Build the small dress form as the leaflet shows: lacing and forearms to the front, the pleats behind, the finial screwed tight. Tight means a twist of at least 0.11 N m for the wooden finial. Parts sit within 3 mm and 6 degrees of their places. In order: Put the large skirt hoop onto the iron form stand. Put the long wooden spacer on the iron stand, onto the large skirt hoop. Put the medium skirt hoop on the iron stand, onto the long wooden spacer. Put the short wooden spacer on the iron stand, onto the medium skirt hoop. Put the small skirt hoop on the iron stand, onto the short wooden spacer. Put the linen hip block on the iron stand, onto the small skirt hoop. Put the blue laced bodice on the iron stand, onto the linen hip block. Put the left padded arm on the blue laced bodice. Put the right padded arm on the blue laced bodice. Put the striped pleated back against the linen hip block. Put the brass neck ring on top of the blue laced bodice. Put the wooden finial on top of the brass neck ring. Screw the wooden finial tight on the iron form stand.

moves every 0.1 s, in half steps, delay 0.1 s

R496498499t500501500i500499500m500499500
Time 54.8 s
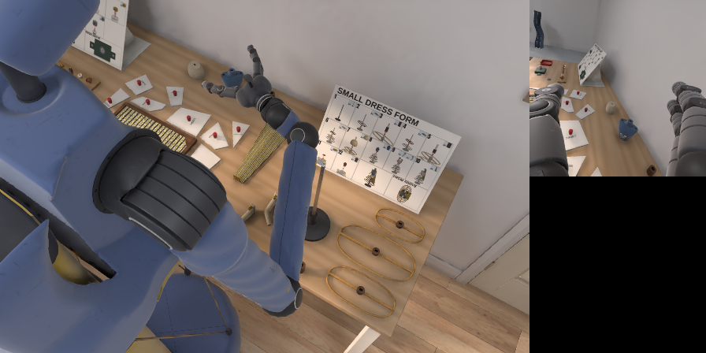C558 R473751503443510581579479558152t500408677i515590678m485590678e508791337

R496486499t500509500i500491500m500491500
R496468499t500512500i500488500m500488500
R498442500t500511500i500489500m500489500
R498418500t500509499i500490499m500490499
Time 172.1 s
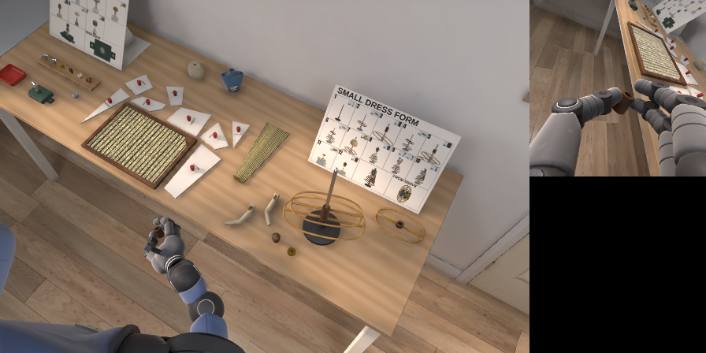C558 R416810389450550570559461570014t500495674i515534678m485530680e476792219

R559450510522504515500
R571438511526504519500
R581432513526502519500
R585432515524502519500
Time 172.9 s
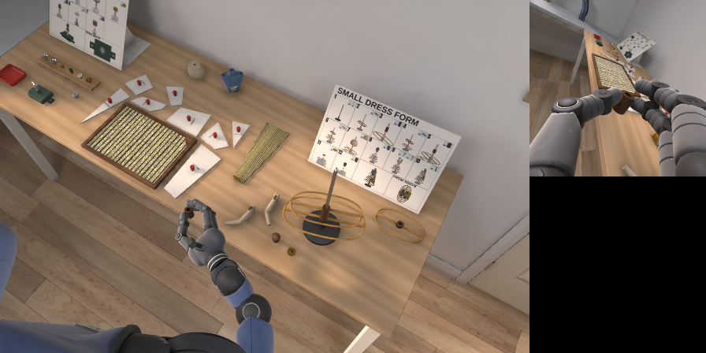C558 R444786394445518582571457556014t500495674i515534678m485530680e497789216

R587430515511502507500
R587430515509502507500
R585430515507500505500
R583430515508500503500
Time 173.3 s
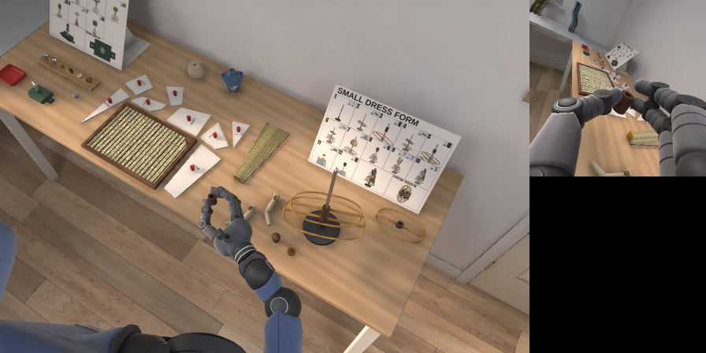C558 R463772397445509583573457552014t500495674i515534678m485530680e509787219

R583428515
R583428515504502502500
R583426513
R583428513
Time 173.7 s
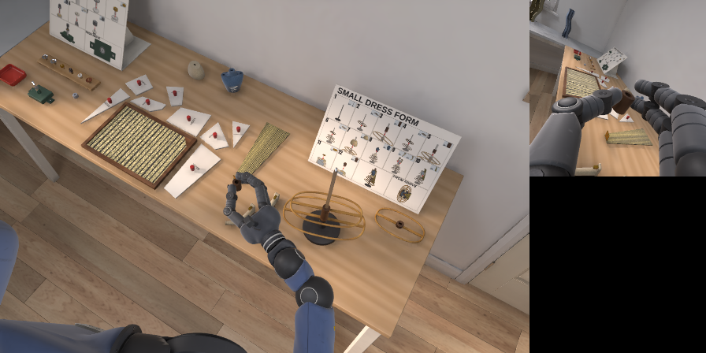C558 R481757400445505584574457551014t500495674i515534678m485530680e525784224

R585428513502502500500e571476527
R585428513504502501500e565474525
R585432511e566470523
R587434511e568466521
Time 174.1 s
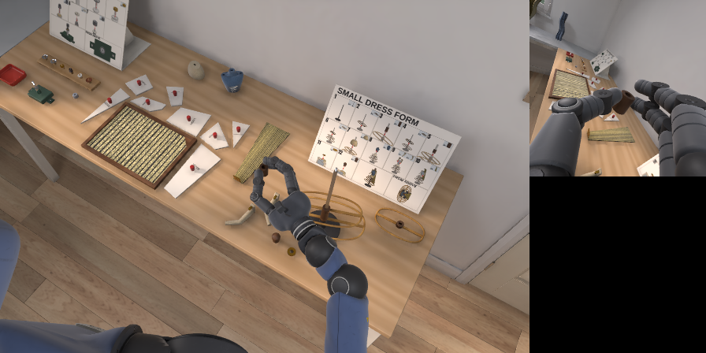C558 R499743403446504584575457550014t500495674i515534678m485530680e540779229

R592438508502502498500
R594444506
R598454503502502500500
R601466501
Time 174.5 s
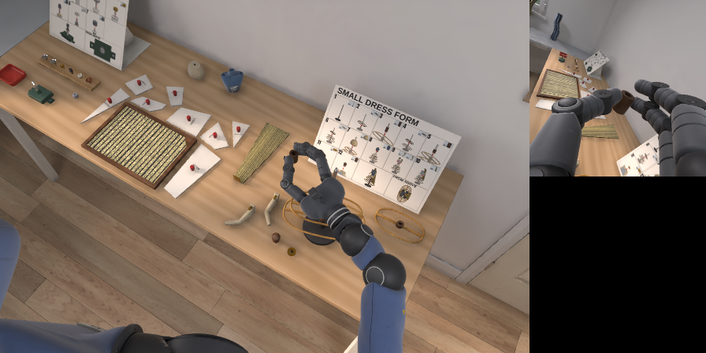C558 R519730405447503584575455549014t500495674i515534678m485530680e554771233

R591484496
R580498492500504500500
R560508490500504502500
R543510492
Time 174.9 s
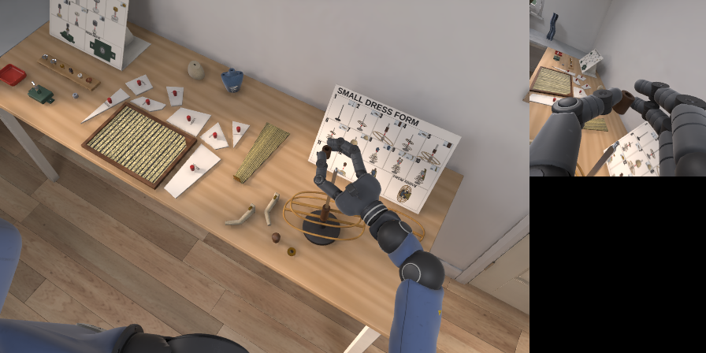C558 R539727405447503585576456548014t500495674i515534678m485530680e562765232

R521506495
hold
hold
R496496498
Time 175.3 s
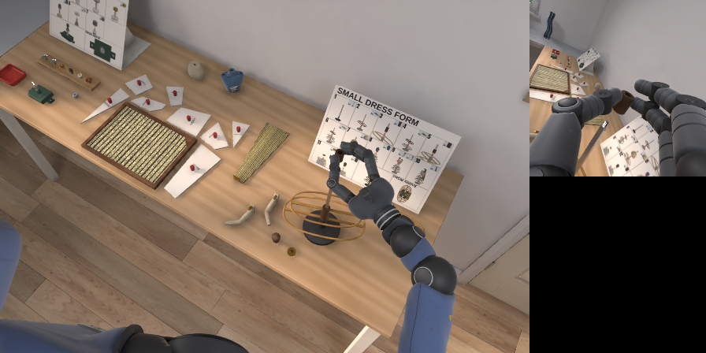C558 R545729404448502585576457548014t500495674i515534678m485530680e563764230

hold
hold
R496496498
R497496496
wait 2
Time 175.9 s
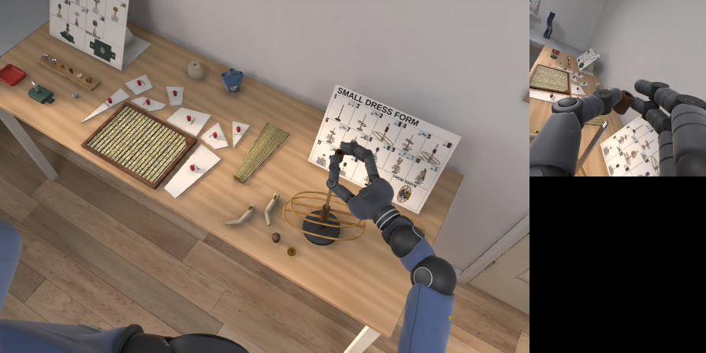C558 R545729403448502586577457547014t500495674i515534678m485530680e563764230

hold
R496498498
R497502496
R497506494
R497506494
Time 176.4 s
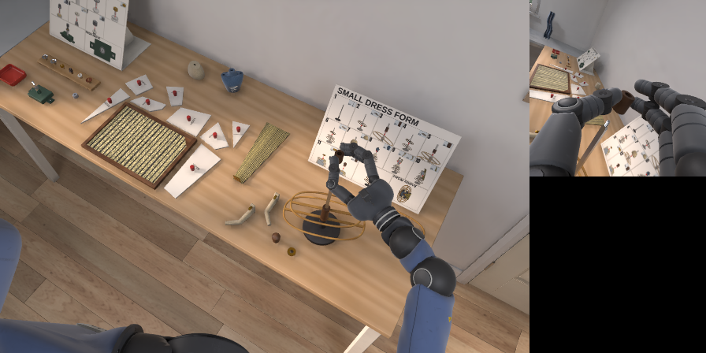C558 R545729403448502586577457547014t500495674i515534678m485530680e562764229

R497506494502500500500
R497508494
R497508494
R497508492
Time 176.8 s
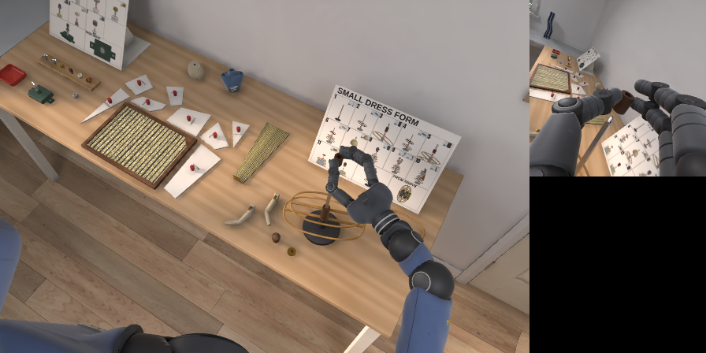C558 R545731402448502586577456547014t500495674i515534678m485530680e561765228

R497508492
R497508494
R497508496
R496508498
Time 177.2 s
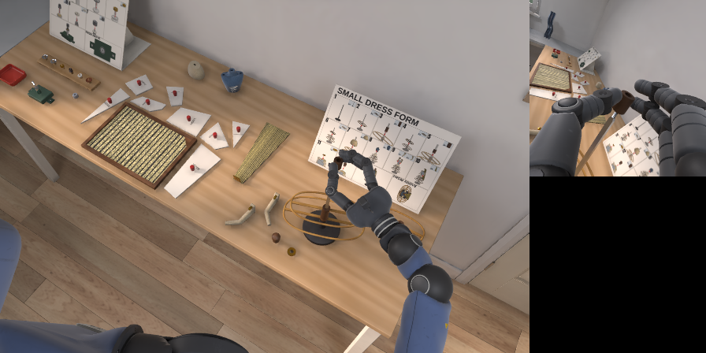C558 R544734401448502586577456547014t500495674i515534678m485530680e560766226

R498508498
R498508498
R498508498
R496508499
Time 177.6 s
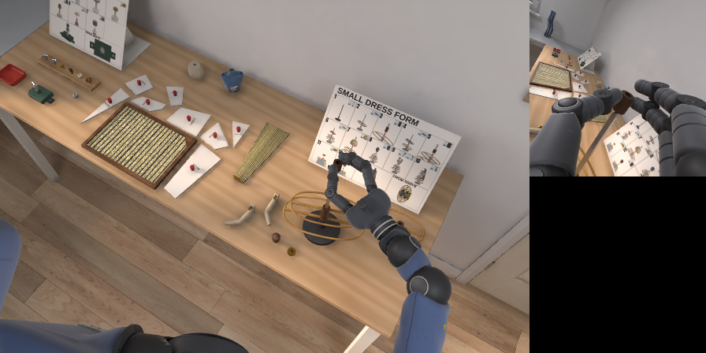C558 R544736401448502586577456547014t500495674i515534678m485530680e559766226

R496508499
R498508498
R498508498
R498508498
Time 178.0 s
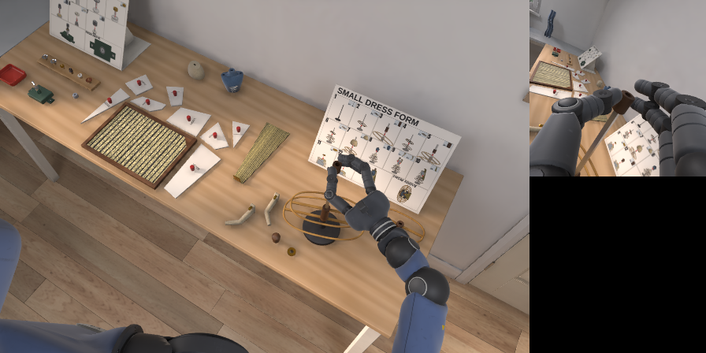C558 R544738401448502586577456547014t500495674i515534678m485530680e558766225

R496508498
R496506498
R498504498
hold
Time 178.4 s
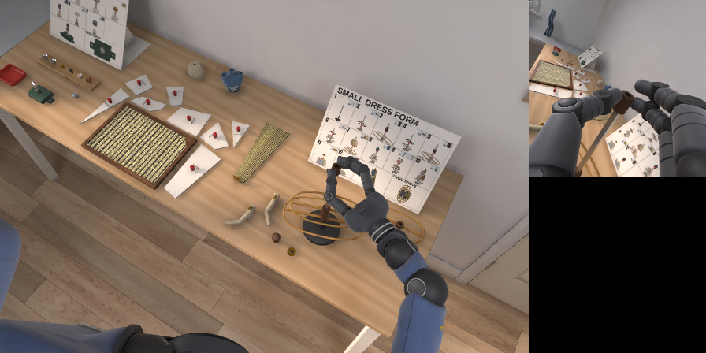C558 R544741401448501586577456547014t500495674i515534678m485530680e557767225

hold
hold
R496520498
R496544498
R496570498
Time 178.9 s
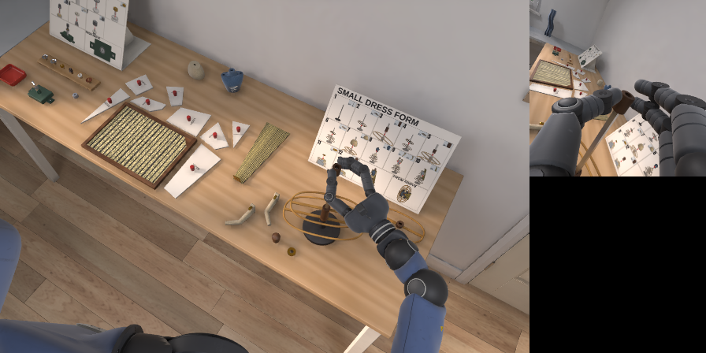C558 R544742401448502586577456547014t500495674i515534678m485530680e557767225

R498584498
R498594498t500493503m500476493
R496590498500500500500t500489504i500494499m500481495
R497582496t500485505i500493499m500485496
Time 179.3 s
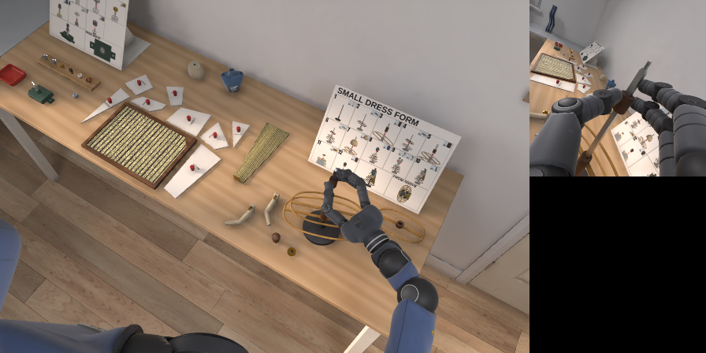C558 R545759401448501586577456547017t500494674i515538679m485529680e552770223

R494576497t500492502i500498500m500490497
R494568497t500500499
R494562497t500507497i500501500m500493498
R498494498500500500500t500509497
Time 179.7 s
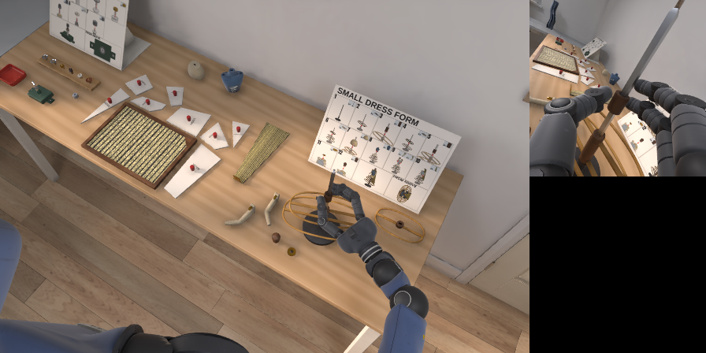C558 R545776401448501586577456547025t500481678i515533678m485522679e549772223

Rt500508498
Rt500511497
Rt500514496m500492498
Rt500516494
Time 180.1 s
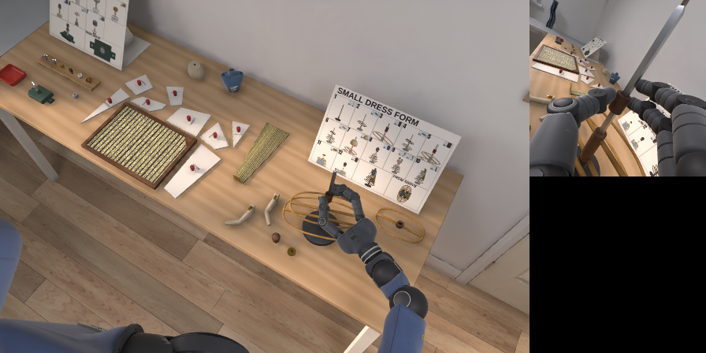C558 R545776401448501586577456547020t500487677i515535678m485525680e549772223

Rt500517493
Rt500515492m499489497
R498504498t500513492i499498500m499489497
R498518498t500511493m499489498
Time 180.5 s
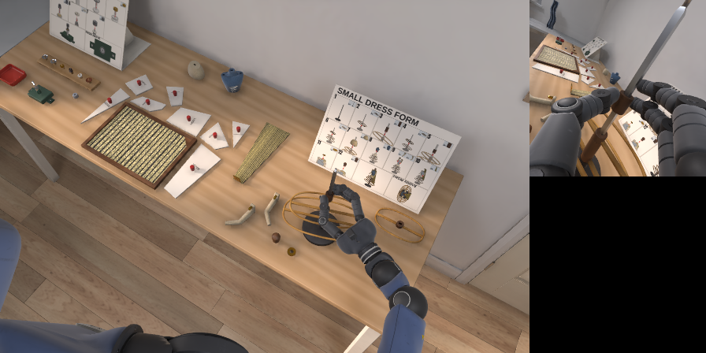C558 R544776401448501586577457547018t500492676i515536678m485528681e549772223

R498532498t500508494m499489498
R500538498t500504497i499498500m498489498
R500536498
R500530498
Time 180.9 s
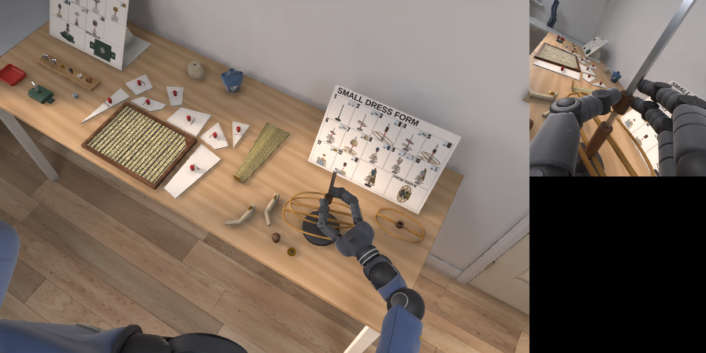C558 R544781401448500585577457547018t500493674i515537679m485529681e548773224

R498526498t500497503
R498520498t500495504m500491498
R496516498t500495505m500492498
R496512498t500498503
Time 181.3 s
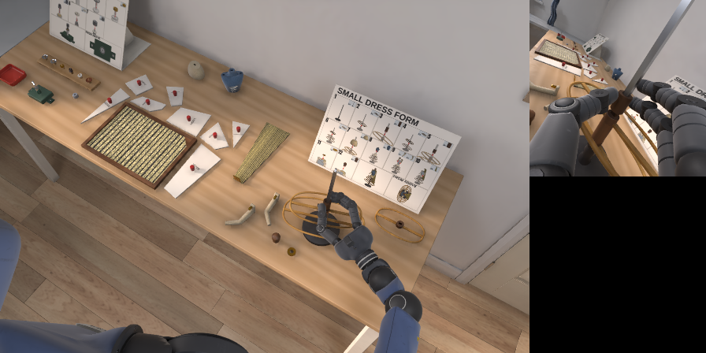C558 R545787401448500586577456547021t500488677i515537679m485526681e548773224

Rt500503500
R496500498t500508496m500494499
Rt500510492
Rt500509491m500493498
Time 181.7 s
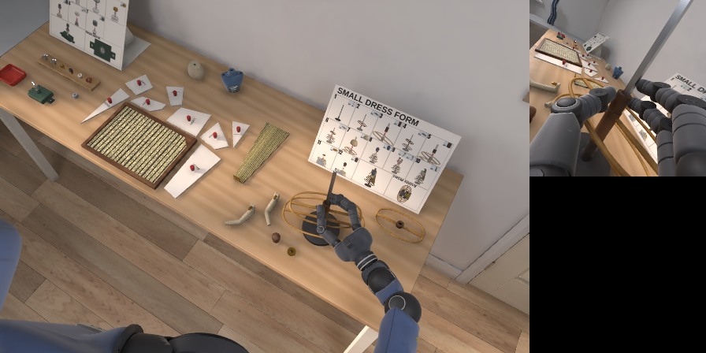C558 R545789401448500586577456547021t500487679i515536679m485526681e547773224

Ri500499500m500493498
Rt500502499m500496499
Rt500497504i500501500m500499500
Rt500496505i500502500m500501500
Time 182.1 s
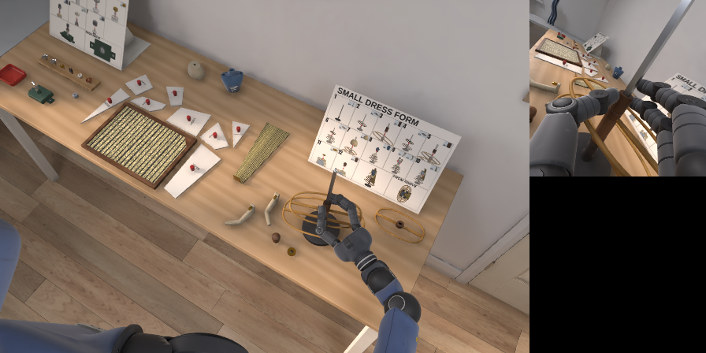C558 R545790401448501586577457547019t500491673i515537679m485527681e547773224

Rt500496503i500503500m500503500
Rt500495501i500505500m500504499
Rt500485499i500509499m500506498
Rt500475499i500516499m500511497
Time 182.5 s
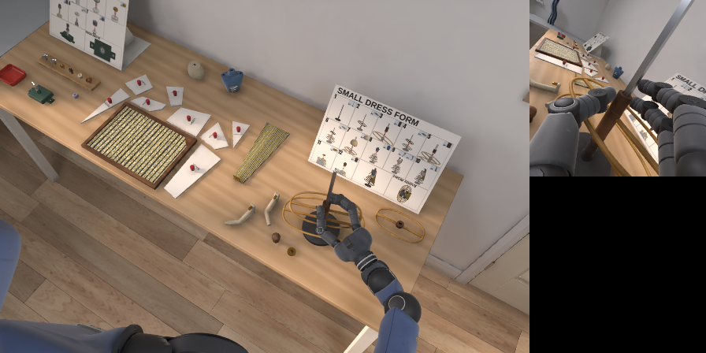C558 R545789401448501586577456547027t500485678i515539679m485530681e547773224

Rt500475499i500516499m500511498
Rt500484500i500509500m500508499
Ri500501500
Rt500498500i500496500m500500499
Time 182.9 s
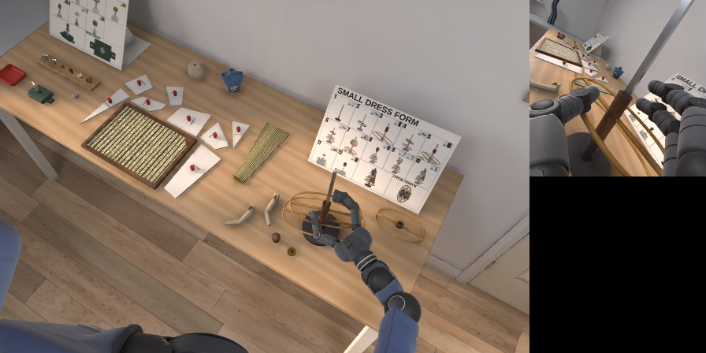C558 R545789401448501586577456547066t500460677i515555678m485540679e547773224

Ri500494500
Ri500493500
Ri500492500
Ri500492500
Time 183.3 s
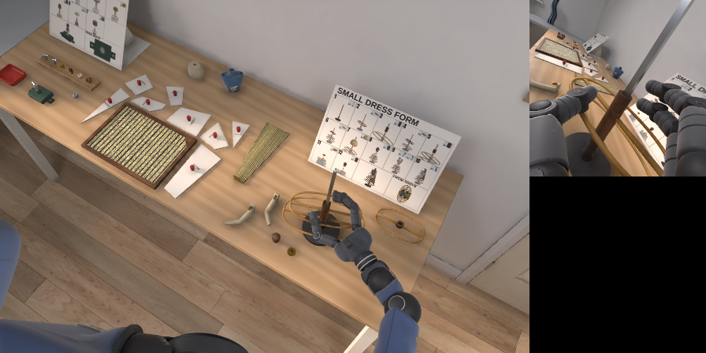C558 R545789401448501586577456547064t500458677i515549678m485540678e547773224

Ri500493500
R501488494
R506476487
R514470470
